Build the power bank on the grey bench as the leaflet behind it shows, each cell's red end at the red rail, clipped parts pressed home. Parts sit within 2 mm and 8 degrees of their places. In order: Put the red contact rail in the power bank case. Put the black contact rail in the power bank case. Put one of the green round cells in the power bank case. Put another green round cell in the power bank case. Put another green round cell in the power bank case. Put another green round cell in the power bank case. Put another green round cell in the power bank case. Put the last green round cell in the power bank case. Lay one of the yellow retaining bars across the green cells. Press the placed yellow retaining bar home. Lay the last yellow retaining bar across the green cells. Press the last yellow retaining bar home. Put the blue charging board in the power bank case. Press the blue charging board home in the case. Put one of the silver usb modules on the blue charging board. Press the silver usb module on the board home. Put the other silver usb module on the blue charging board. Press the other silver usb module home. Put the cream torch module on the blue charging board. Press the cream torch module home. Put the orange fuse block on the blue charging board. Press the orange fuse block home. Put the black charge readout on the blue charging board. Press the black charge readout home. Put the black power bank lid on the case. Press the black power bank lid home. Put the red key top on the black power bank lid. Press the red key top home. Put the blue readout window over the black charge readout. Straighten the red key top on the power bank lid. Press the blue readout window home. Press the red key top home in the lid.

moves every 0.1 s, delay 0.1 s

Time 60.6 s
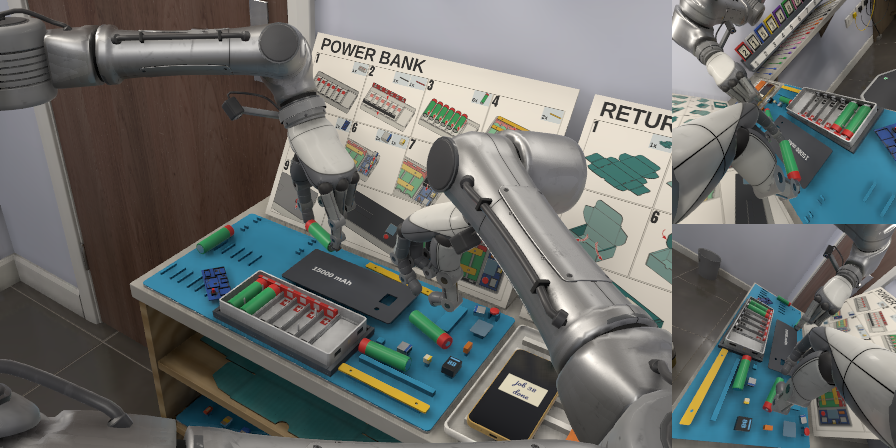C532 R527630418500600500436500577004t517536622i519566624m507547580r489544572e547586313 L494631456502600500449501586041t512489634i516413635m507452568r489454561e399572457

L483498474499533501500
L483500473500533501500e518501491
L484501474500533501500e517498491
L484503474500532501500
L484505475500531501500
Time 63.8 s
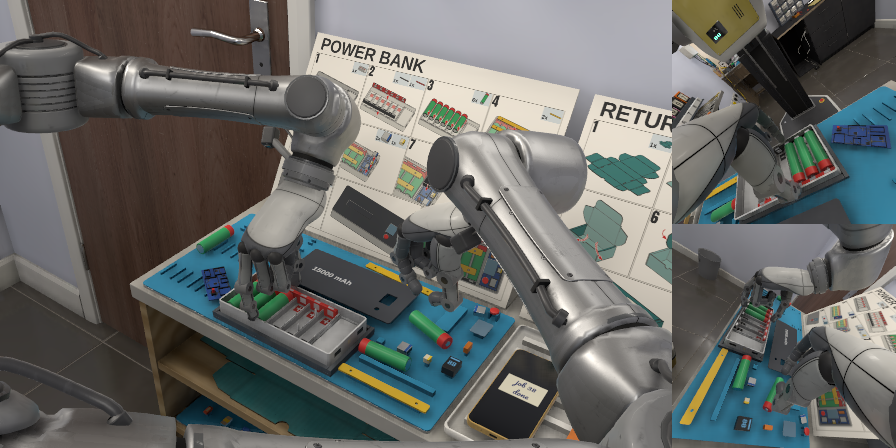C532 R527630418500600500436500577004t517536622i519566624m507547580r489544572e547585313 L479639431500600500552500585048t511494634i516408635m507452568r489454561e411576451

Lt500500499
Lt500499500i500497500m500501505r500501504
L498498500t500498500m500501506r500501506
Lm500499508r500501506
L499497500t500498500m500500507r500501506
L499495499t500499500m500500506r500501505
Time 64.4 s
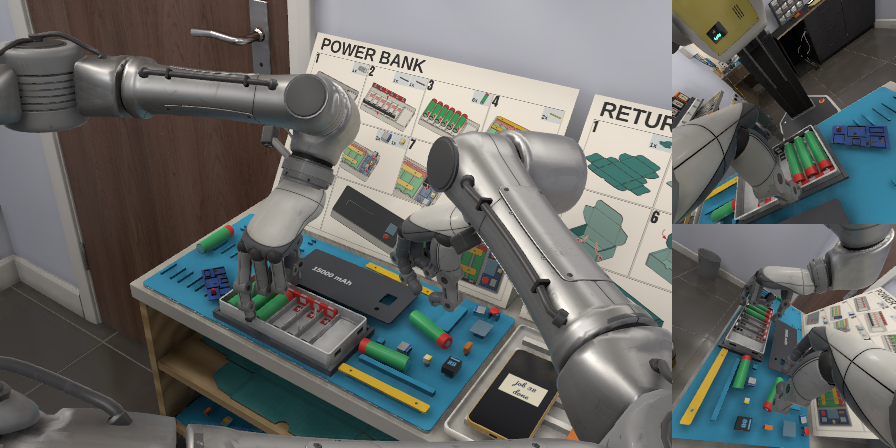C532 R527630418500600500436500577004t517536622i519566624m507547580r489544572e547585313 L479638431500600500552500585050t511494634i516405635m507452575r489455567e411576451

L499492500500499500500m500501504
L497492502500495500500
L495493505500489500500
L493495508500483500500
L492496511500478500500
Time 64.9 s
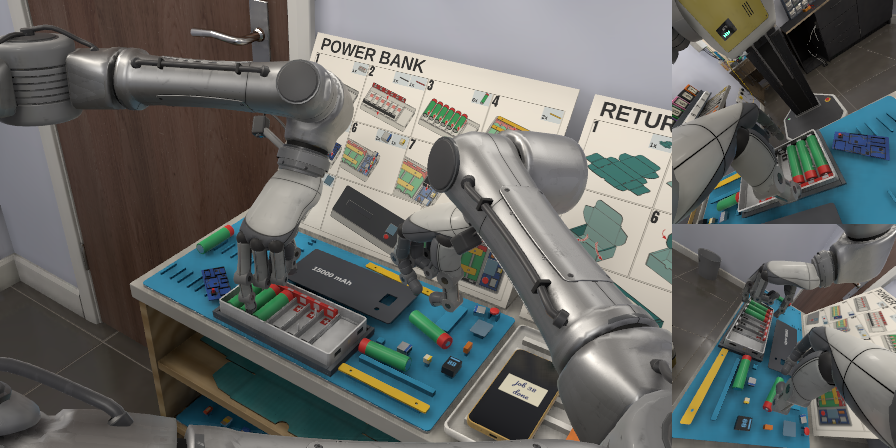C532 R527630418500600500436500577004t517536622i519566624m507547580r489544572e547585313 L478635432500600500542500591048t511493634i516405635m507453580r489456571e408575453

L491496513500473500500e471499513
L490497515500469499500e467499514
L490497515499467499500e464500513
L490497515499467499500e461498512
L489498516500467499500
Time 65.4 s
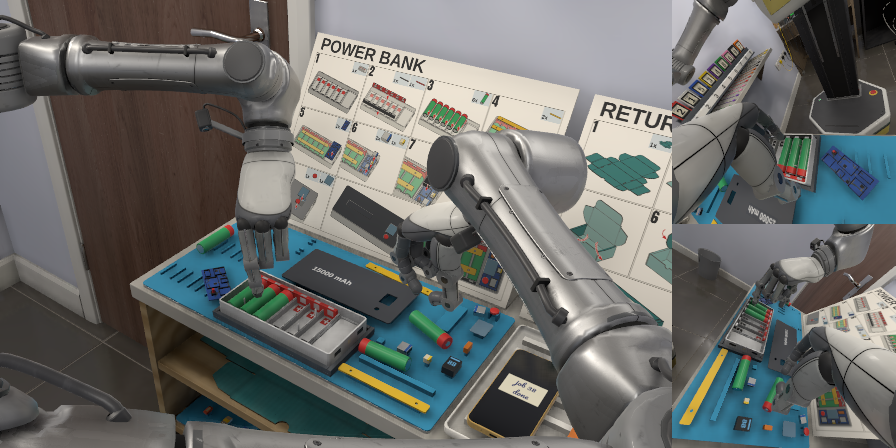C532 R527630418500600500436500577004t517536622i519566624m507547580r489544572e547585313 L474634440500600500489500599048t511493634i516405635m507453580r489456571e391574460

L490498516500467499500
L490497515499467499500
L490498515500467499500
L490499515500468499500e465493503
L490499515500468499500e468490502
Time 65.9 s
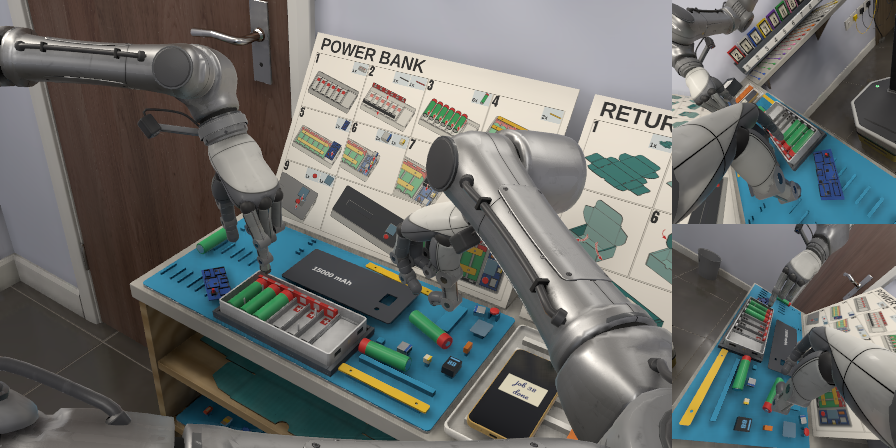C532 R527630418500600500436500577004t517536622i519566624m507547580r489544572e547586313 L470633448500600500438500579048t511493634i516405635m507453580r489456571e370572464

L490499515500467499500
L490500515500467499500
L490499514501467499500
L491499514501467499500
L491500514500467499500
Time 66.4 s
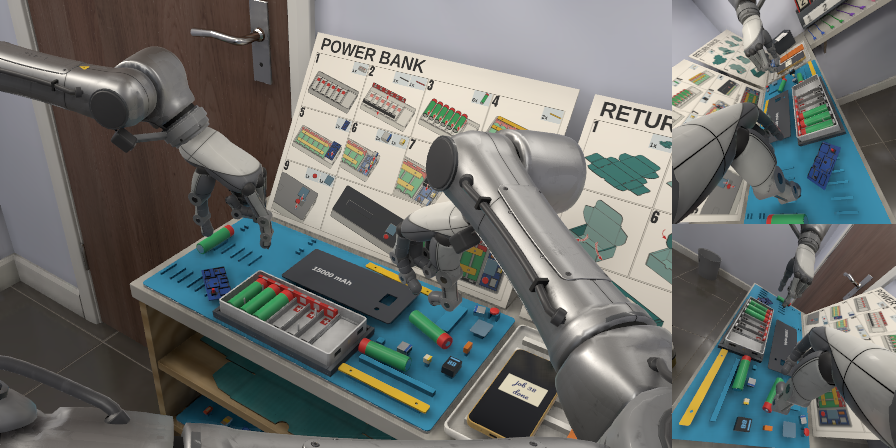C532 R527630418500600500436500577004t517536622i519566624m507547580r489544572e547585313 L464633457501600500403500523048t511493634i516405635m507453580r489456571e354567464

L491501514500467499500
L490501515501467499500
L490501515501467500500
L491501515501467500500
L492502515501467500500
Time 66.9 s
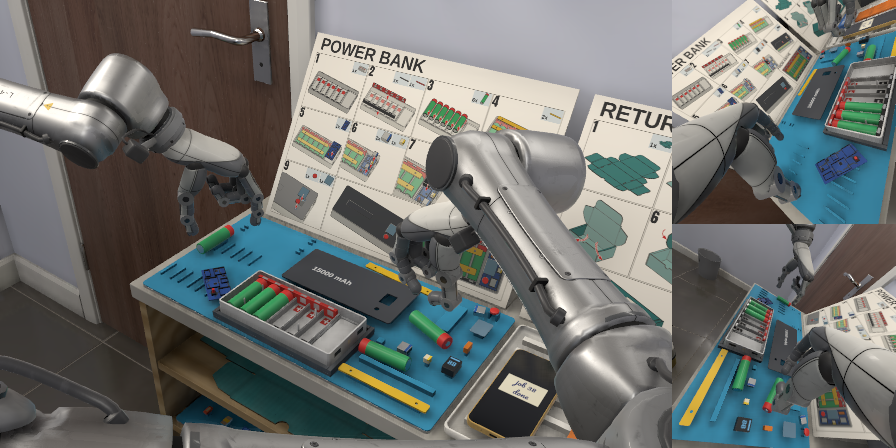C532 R527630418500600500436500577004t517536622i519566624m507547580r489544572e547585313 L459633465501600500407501462048t511493634i516405635m507453580r489456571e346574463

L492503514501469500500
L492503513501472500500
L493505511502476501500
L495506508502481501500e512509500
L496508505501486501500
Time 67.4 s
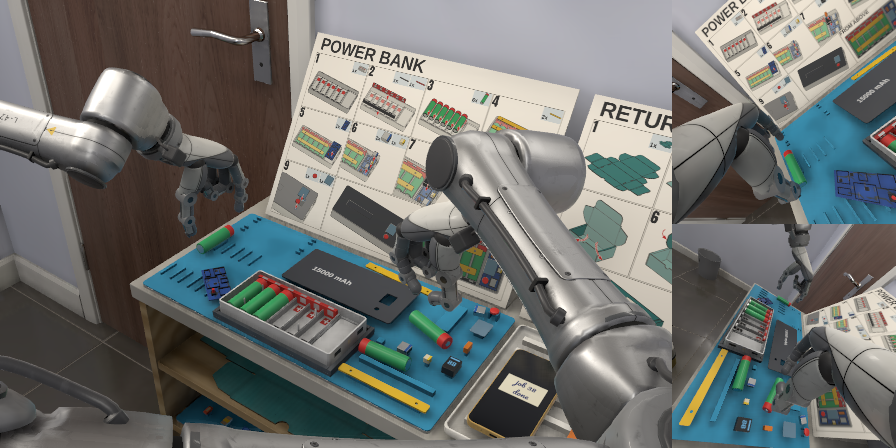C532 R527630418500600500436500577004t517536622i519566624m507547580r489544572e547585313 L455635473502600501438502422048t511493634i516405635m507453580r489456571e348582462

L498508502501492500500
L499505501501497500500
hold
hold
hold
L499504499
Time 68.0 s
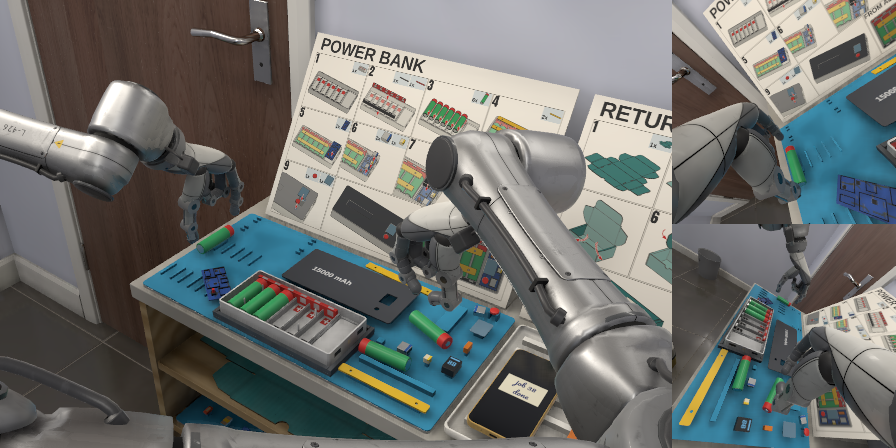C532 R527630418500600500436500577004t517536622i519566624m507547580r489544572e547585313 L455638474501600502446502416048t511493634i516405635m507453580r489456571e351585461

L498508499
L498509499
L499507499
L500505499
L500504499
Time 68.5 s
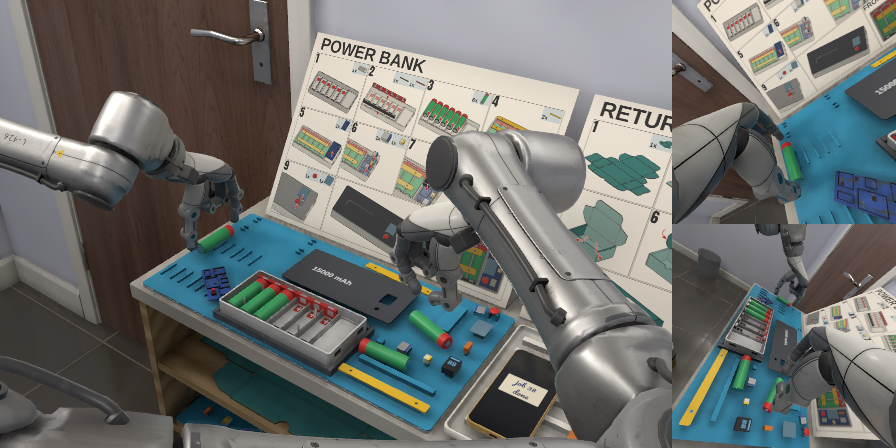C532 R527630418500600500436500577004t517536622i519566624m507547580r489544572e547585313 L454642474501600502446502416048t511493634i516405635m507453580r489456571e350587461

hold
hold
L499500499
hold
hold
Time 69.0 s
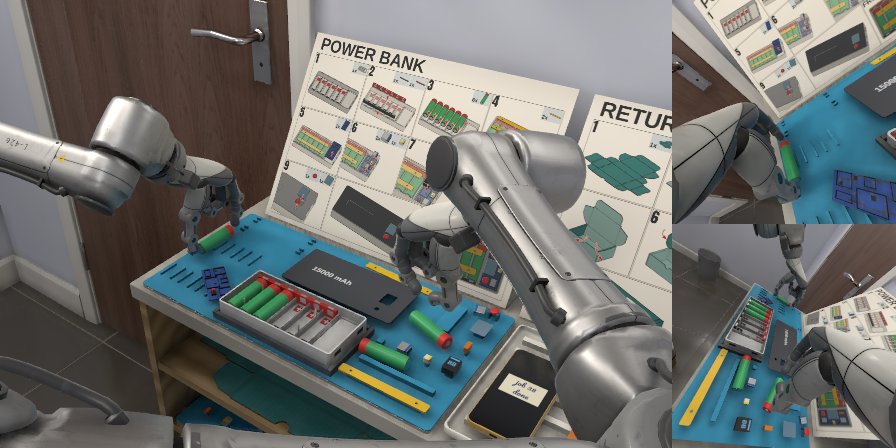C532 R527630418500600500436500577004t517536622i519566624m507547580r489544572e547586313 L454643474501600502446502416048t511493634i516405635m507453580r489456571e350588460

hold
L500498500499500500500t500497500i500504500
Lt501494500i500508500
Lt501491500i500510500
Lt502490500i501511500
Lt499500500i501502500
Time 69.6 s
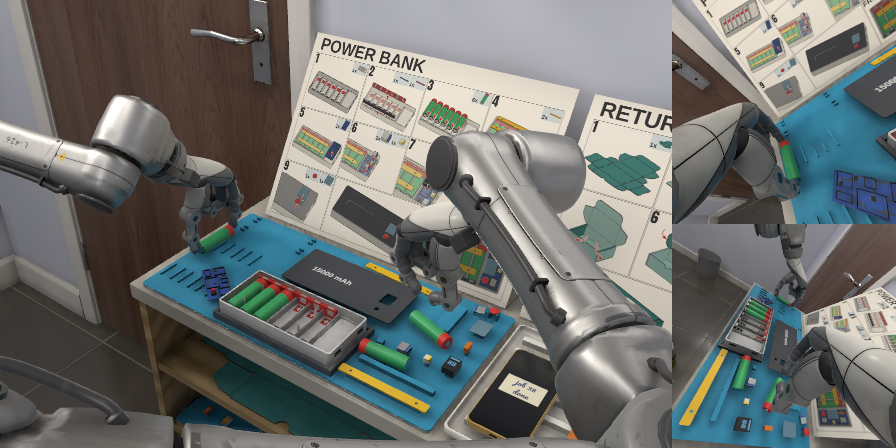C532 R527630418500600500436500577004t517536622i519566624m507547580r489544572e547586313 L454643474501600501446501416041t512489634i516411635m507453580r489456571e350588461

Lt500496500i501506500m500500499r500500499
Lt500491499i501510499m500500496r500500497
Lt500490499
Lt500490499m500500497r500500497
Lt500490499i500510499m500500497r500500497
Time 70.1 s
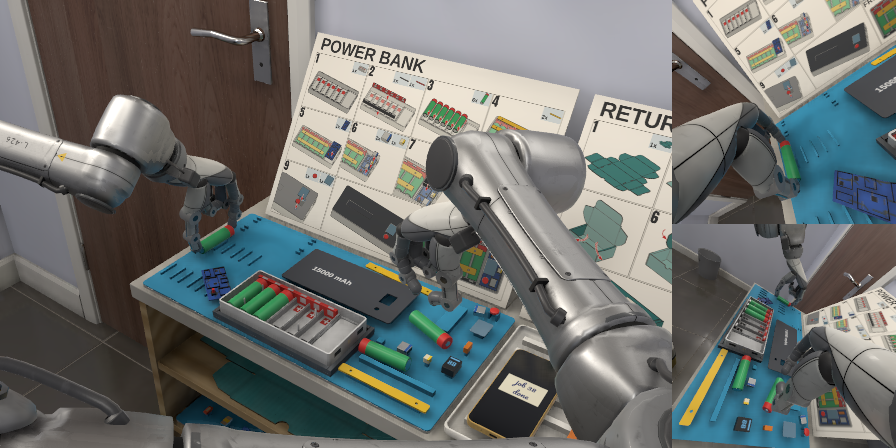C532 R527630418500600500436500577004t517536622i519566624m507547580r489544572e547586313 L454643474501600501446501416040t512489634i516412635m507453577r489456568e350588461

Lt500490500m500500497r500500497
Lt500490500m500500497r500500497
Lt500490500m500500497r500499497
L500498499
Lt500490499m500500497r500499497
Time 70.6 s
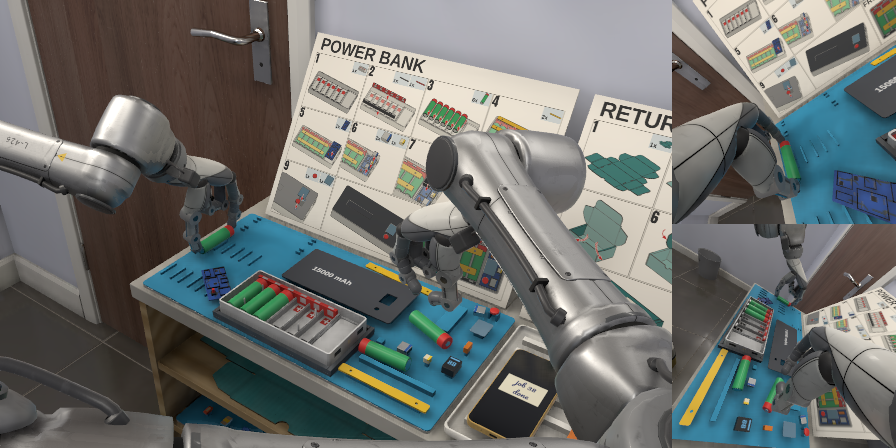C532 R527630418500600500436500577004t517536622i519566624m507547580r489544572e547585313 L454643474501600501446501416040t512489634i516413635m507453573r489456564e350588461

L500496499
L500493499t500490499m500499497r500499498
L501487496t500490499
L504482491t500490500m500499498r500499499
L512480479t500490500e520494503
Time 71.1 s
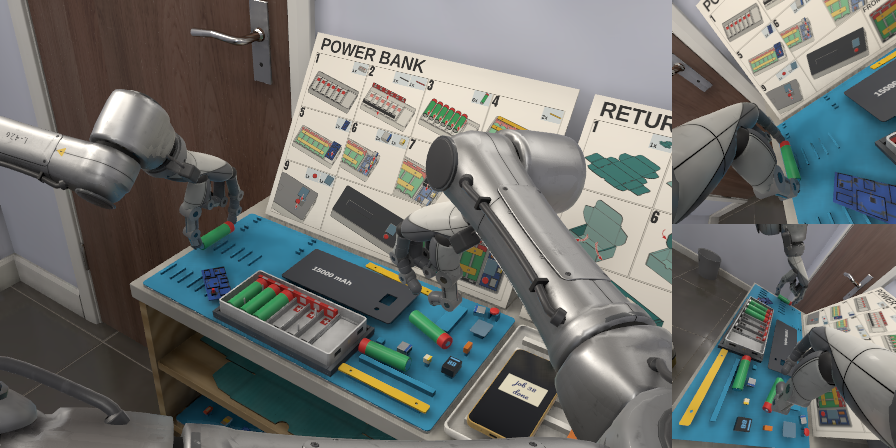C532 R527630418500600500436500577004t517536622i519566624m507547580r489544572e547586313 L455640474501600501446501416040t512489634i516413635m507452568r489454561e351587461

L520483467t500490500e530496503
L525488460500500501500t500490499
L528492456t500490499
L529495454t500490499
L528497454t500490499
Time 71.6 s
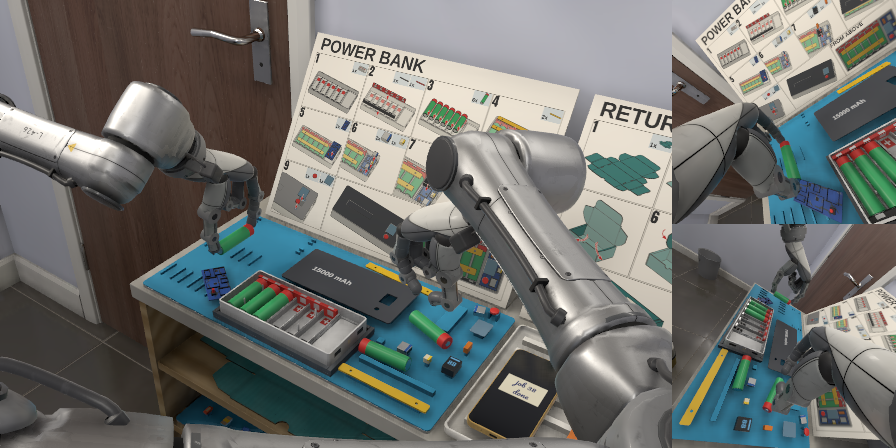C532 R527630418500600500436500577004t517536622i519566624m507547580r489544572e547585313 L466633457501600501446501416040t512489634i516413635m507452567r489454560e366587462

L527499455t500490500e546509490
L526501457t500490500e545507488
L523503463t500490500e539508487
L518506470t500490499e530509488
L511507480t500490499
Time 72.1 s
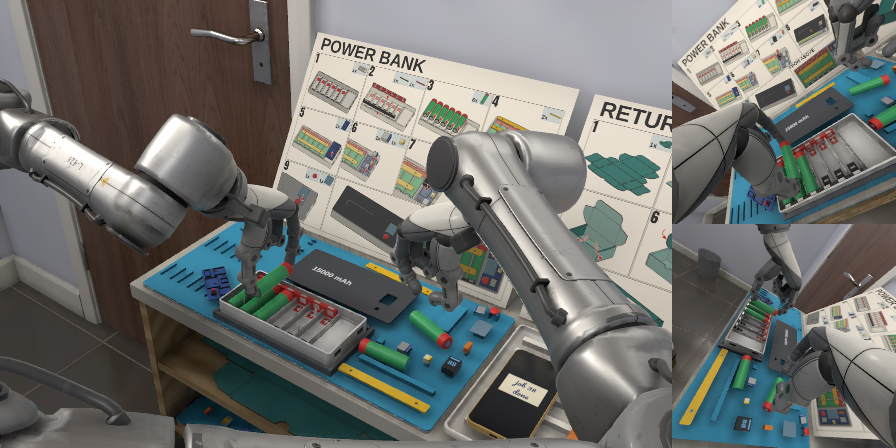C532 R527630418500600500436500577004t517536622i519566624m507547580r489544572e547585313 L481634434500600501446501416040t512489634i516413635m507452567r489454560e389592456

L505508490t500490499
L501505496t500490499
Lt500490499
Lt500490500
Lt500490500
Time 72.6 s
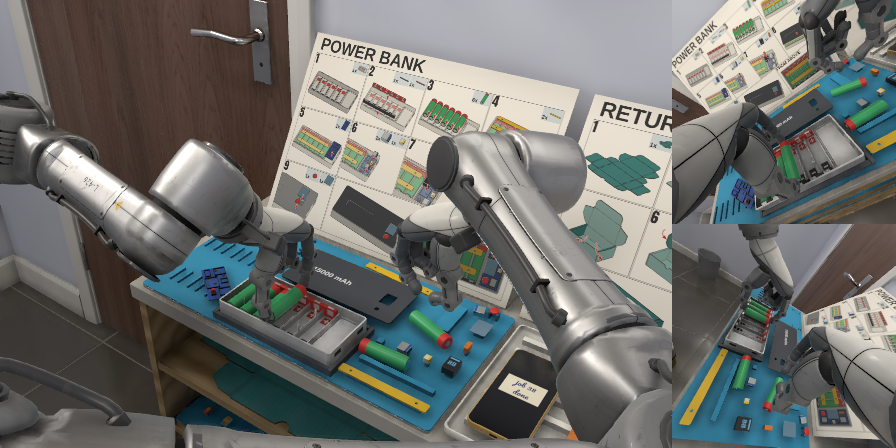C532 R527630418500600500436500577004t517536622i519566624m507547580r489544572e547585313 L484637428500600501446501416040t512489634i516413635m507452567r489454560e395595453

Lt500490500
L499500500t500490499
L499501500501500499500t500490499
L499502500t500490499
L499502500t500490499
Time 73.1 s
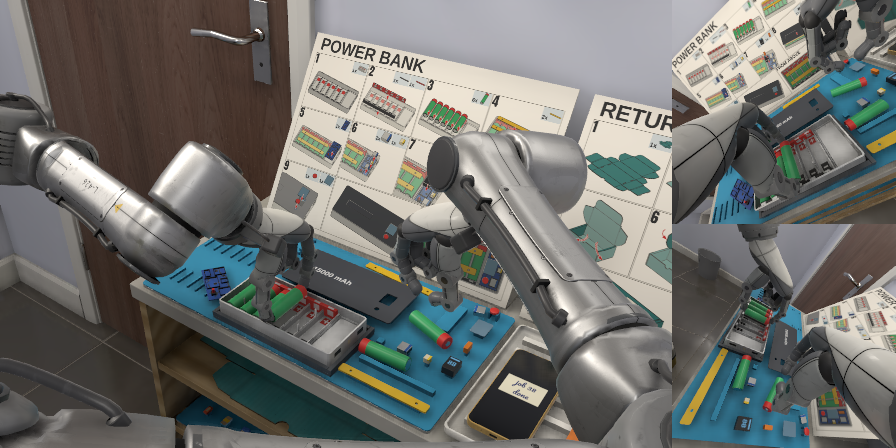C532 R527630418500600500436500577004t517536622i519566624m507547580r489544572e547586313 L484637428501600502446502416040t512489634i516413635m507452567r489454560e395595453

Lt500490500
L498501499t500490500
Lt500490500
Lt500490499
L499499500t500490499
Lt500490499
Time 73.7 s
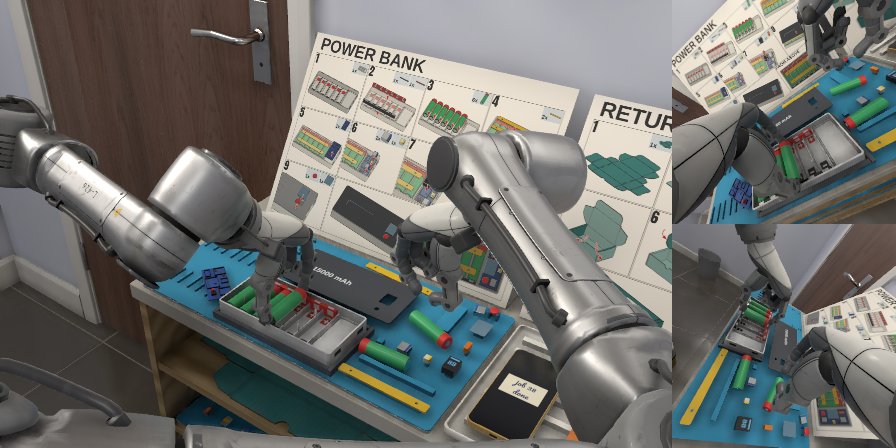C532 R527630418500600500436500577004t517536622i519566624m507547580r489544572e547586313 L484638428501600502446502416040t512489634i516413635m507452567r489454560e394596453

R500499499 Lt500492500i501507500
R505499495500504500500 Lt500497500i500502500
R511499490500508500500 Lt500501500i500499500
R519499485500513500500
R525499480500516500500 Lt500501500
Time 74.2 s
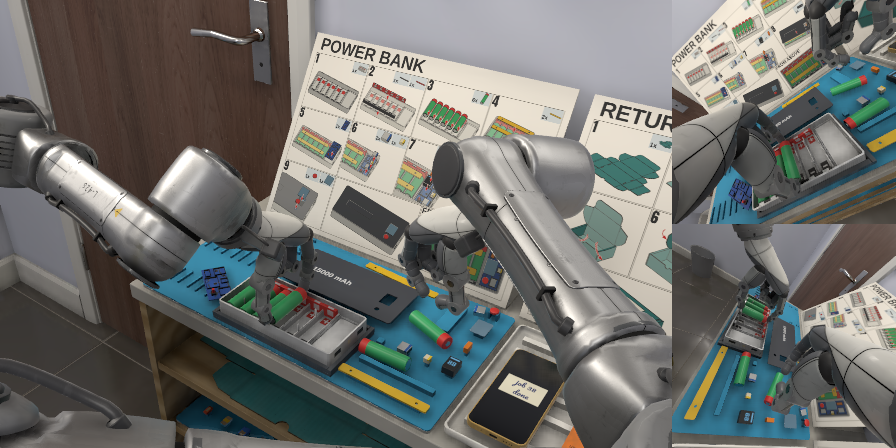C532 R529630416500600500441500581004t517536622i519566624m507547580r489544572e547585310 L484638428501600502446502416041t512489634i516411635m507452567r489454560e394596453

R530499477500519500500 L499498499t500502500i500498500
R532499476500520500500 L499497500t499504500i500494500m500501505r500502505
R529499479500519500500 L499494500m500501506r500503507
R523499482500515499500 L499492500t500502500m500500506r500503507
R516499487500511499500e500496485 L503492499500505500500m500500507r500501506
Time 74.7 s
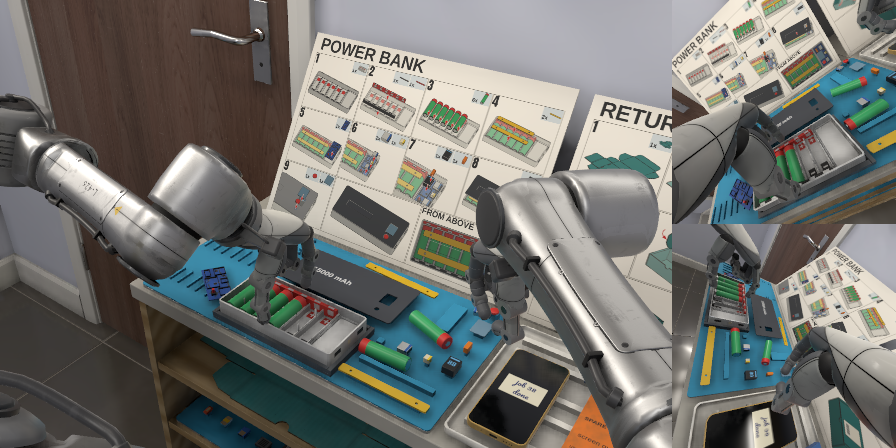C532 R546630404499600500472500596004t517536622i519566624m507547580r489544572e549583294 L484637428501600502446502416046t512492634i516407635m507453571r489456564e394595453

R510499492500507500500e500497491 L508493499500511500500t500499500m500500506r500500504
R504499496500504500500e500499497 L513494498500517500500m500501505
L517495497500523500500r500500502
L521495497500528500500r500500501
L524496497499531499500e498486505
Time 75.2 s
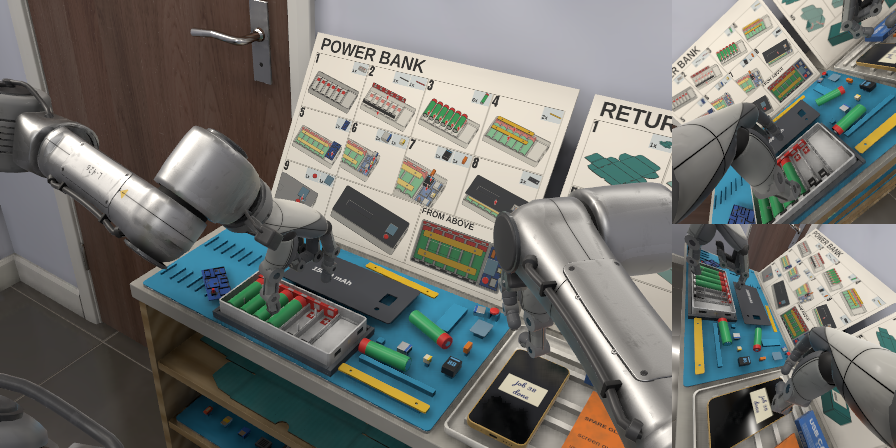C532 R551630400500600500484500599004t517536622i519566624m507547580r489544572e549582288 L490634427501600502428502431046t512492634i516406635m507453580r489457571e394591455

L525497496499533499500e499484505
L526497496499534499500e504483503
L526497496499534499500
L526497496499533499500
L525498496499533499500
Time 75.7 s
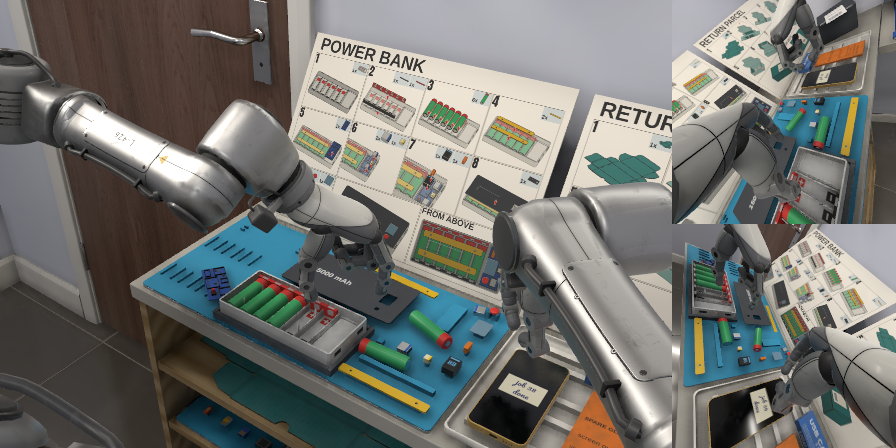C532 R551630401500600500484500599004t517536622i519566624m507547580r489544572e549582288 L504633425500600501401500485046t512492634i516406635m507453580r489457571e397581457

L525499496499533499500
L526499497499533499500
L527499497499533499500
L525500497499531499500
L522501496500529499500
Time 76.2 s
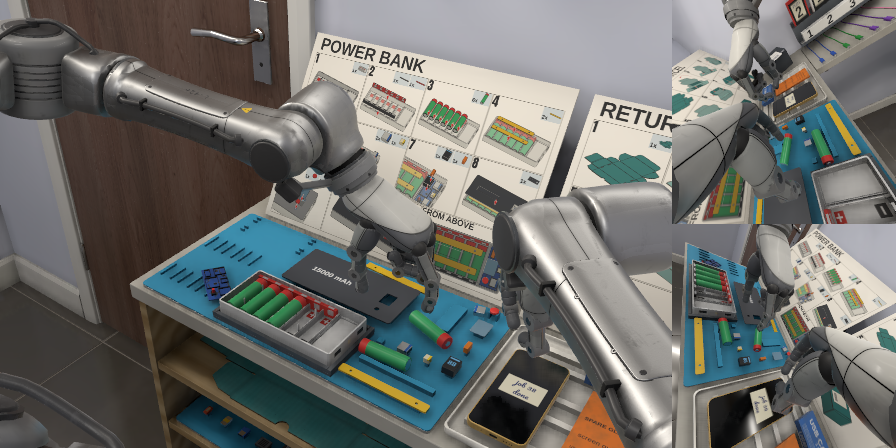C532 R551630401500600500484500599004t517536622i519566624m507547580r489544572e549582288 L519634424500600500411500545046t512492634i516406635m507453580r489457571e411572452

L519503496500525499500
L514506496500520500500
L508508497500513500500
L504509499500507500500
L500506500
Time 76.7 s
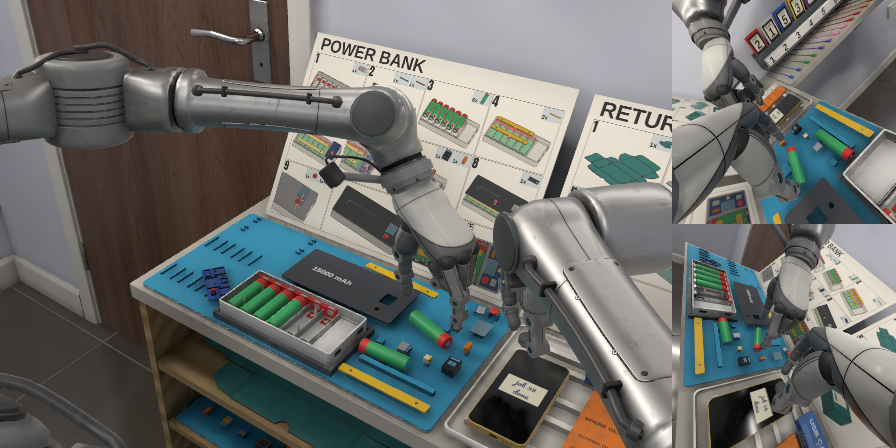C532 R551630400500600500484500599004t517536622i519566624m507547580r489544572e549582288 L529637422501600498437502577046t512492634i516406635m507453580r489457571e428576438

hold
L498499500501500499500
hold
hold
hold
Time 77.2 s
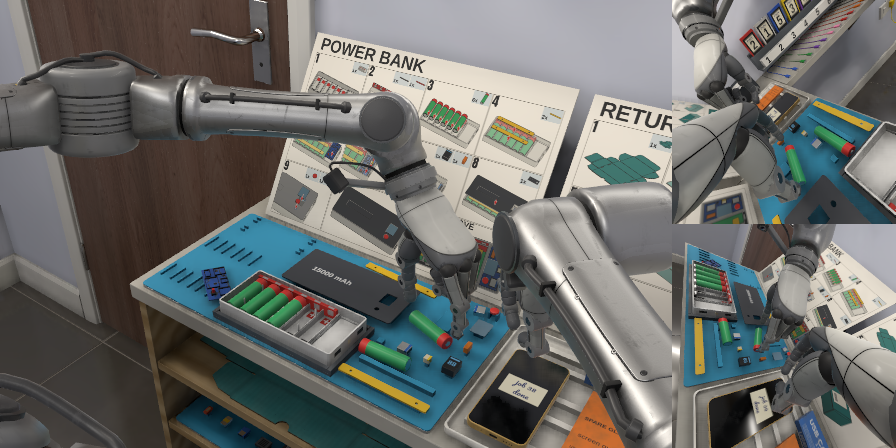C532 R551630401500600500484500599004t517536622i519566624m507547580r489544572e549582288 L529639422501600499439501579046t512492634i516406635m507453580r489457571e429577437

hold
hold
L497498500
hold
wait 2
L499503499t500501500i501502500
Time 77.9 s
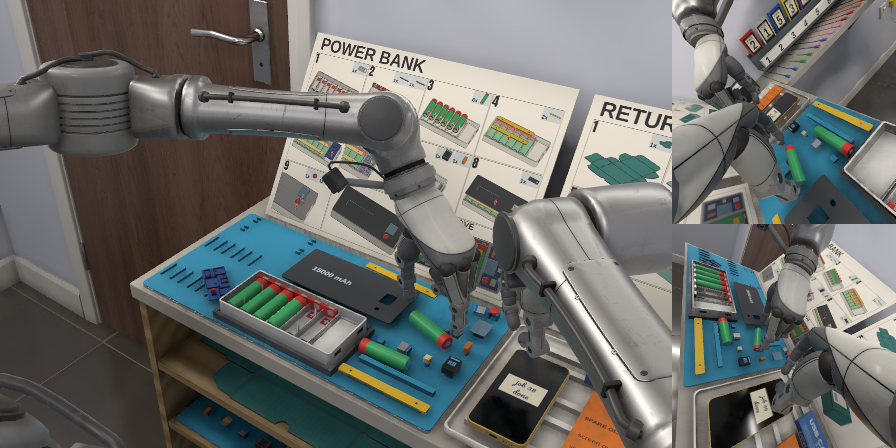C532 R551630401500600500484500599004t517536622i519566624m507547580r489544572e549582288 L529638422501600499438501579046t512492634i516406635m507453580r489457571e429577437

L499507500t500496500i501506500m500500499r500500499
L498508500t500500499i500501500m500500501r500499500
L498507499t500498500i500502500
L498505499t500501500i500498500r500500501
L498503500
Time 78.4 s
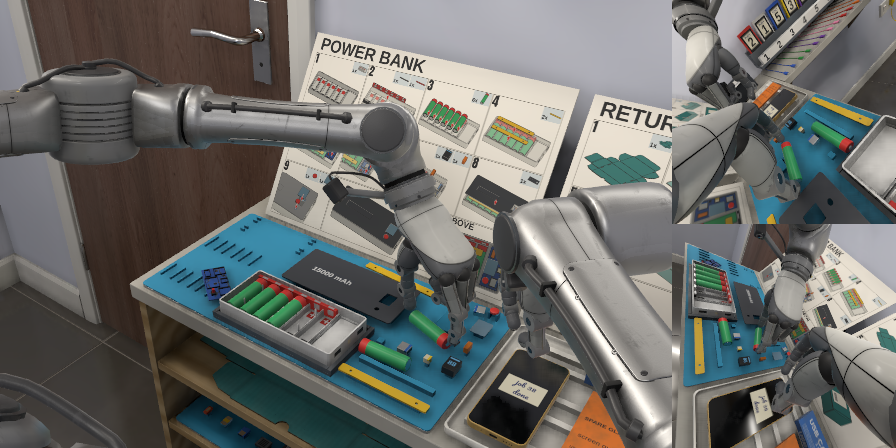C532 R551630401500600500484500599004t517536622i519566624m507547580r489544572e549582288 L529642422501600499438502579043t512491634i516409635m507453580r489456571e430579436

L498502500i500498500
hold
hold
hold
Lt500498500i500504500
Lt501495500i500508500
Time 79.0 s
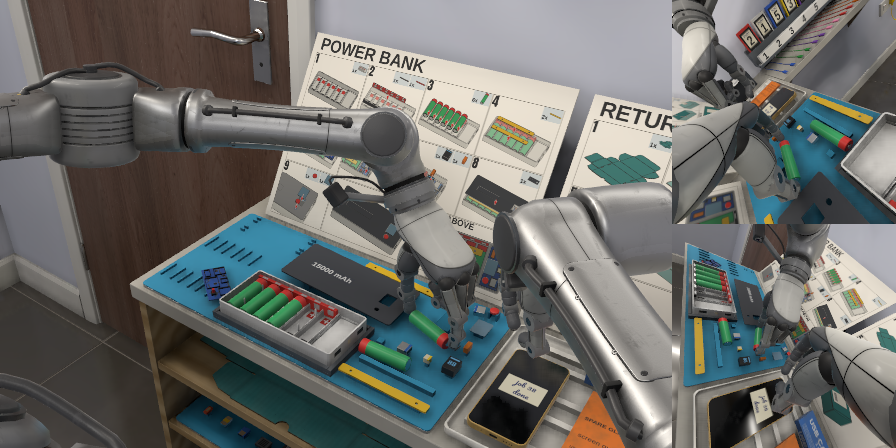C532 R551630401500600500484500599004t517536622i519566624m507547580r489544572e549582288 L529643422501600499438501579044t512491634i516407635m507453581r489457572e430580436

Lt502492500i500511500
Lt500501500i500501500
Lt500497500i500504500m500500499r500500499
Lt500492500i501508500m500500497r500500497
Lt500490500i501510500m500500496
Lt500490499i501510499r500500497
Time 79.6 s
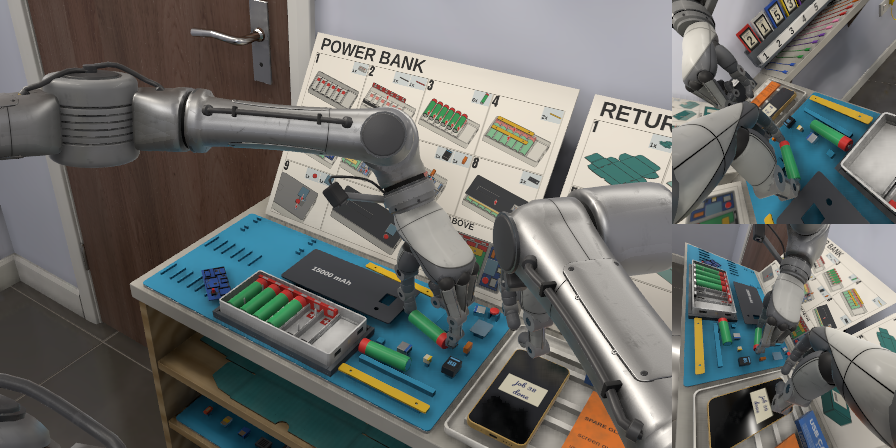C532 R551630401500600500484500599004t517536622i519566624m507547580r489544572e549582288 L529643422501600499438502579040t512489634i516411635m507453579r489457571e430580436

Lt500490499m500500497r500500497
Lt500491499m500500497r500500497
Lt500491499m500500497r500500497
Lt500491500m500500497r500499497
L498498499t500491500m500500497r500499497
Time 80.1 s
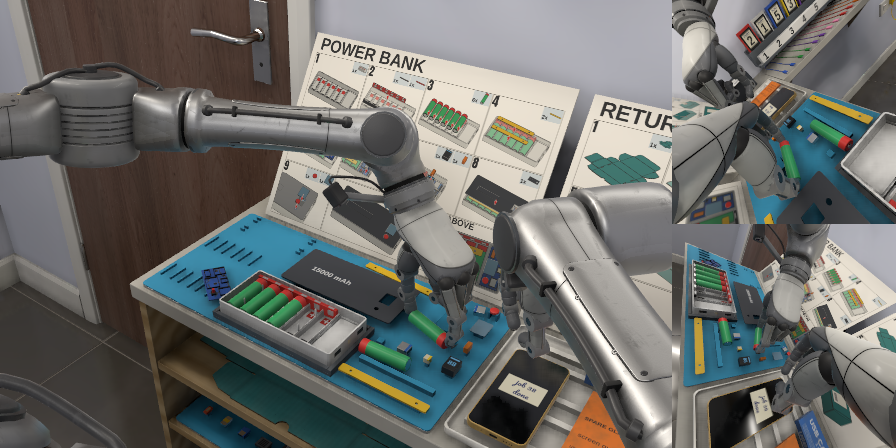C532 R551630401500600500484500599004t517536622i519566624m507547580r489544572e549582288 L529643422501600499438502579039t512488634i517412635m507453574r489457566e430580436

L498496499t500490500m500500497r500499497
L499494500t500490499m500500497r500499497
L497490500500498500500t500490499m500499497
L494484500500495500500t500490499r500499498
L490481501500488500500t500490500m500499498r500498499e484488518
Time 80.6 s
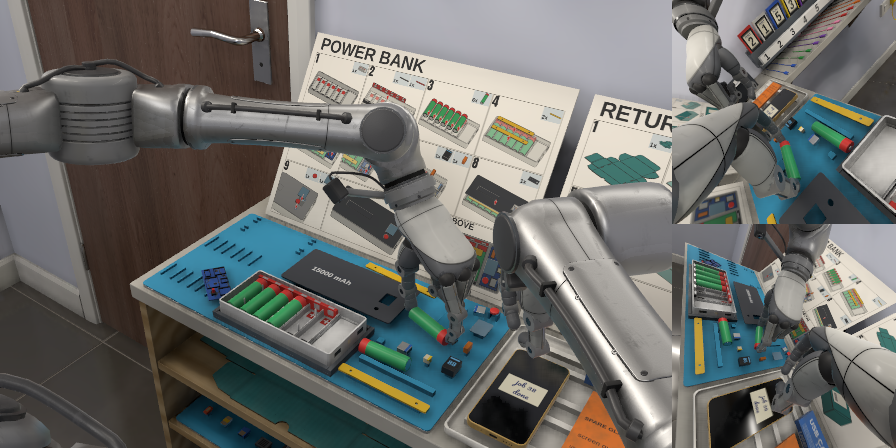C532 R551630401500600500484500599004t517536622i519566624m507547580r489544572e549582288 L529641422501600499438501578039t512488634i517412635m507453569r489455561e429579437

L484482501500480500500t500490500m500499499e474484526
L479485501500474500500t500490500
L475488502500470500500t500490499
L473491501500467500500t500490499
L473493500499466499500t500490499
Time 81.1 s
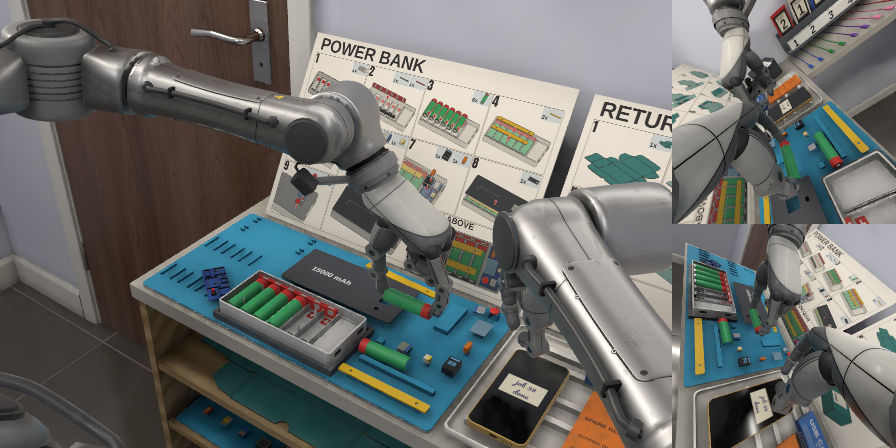C532 R551630401500600500484500599004t517536622i519566624m507547580r489544572e549582288 L521633423500600500413500549040t512488634i517412635m507451568r489453560e413570450

L474494500499467499500t500490499
L474496501499467500500t500490499
L475497502500466500500t500490499
L475497502500465500500t500490500
L475498502500465500500t500490500
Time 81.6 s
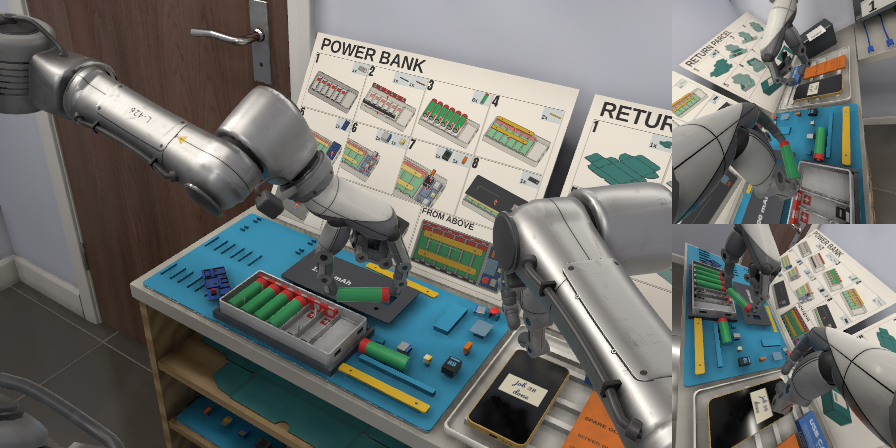C532 R551630401500600500484500599004t517536622i519566624m507547580r489544572e549582288 L507630424501600500401501488040t512488634i517412635m507451568r489453560e399573457

L475500502500466501500t500490500
L475502502501467501500t500490499
L476503502501468501500t500490499
L479506502500472501500t500490499e509511494
L483509502500477502500t500490499
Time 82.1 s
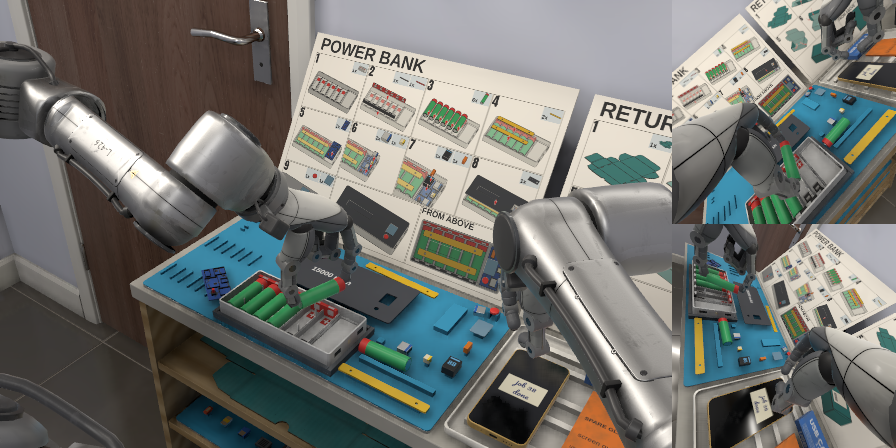C532 R551630401500600500484500599004t517536622i519566624m507547580r489544572e549582288 L494631425503600500426502433040t512488634i517412635m507451568r489453560e398581456

L487512501501483502500t500490499
L492513500501490502500t500490500
L496510500t500490500
L498505501500499501500t500490500
Lt500490499
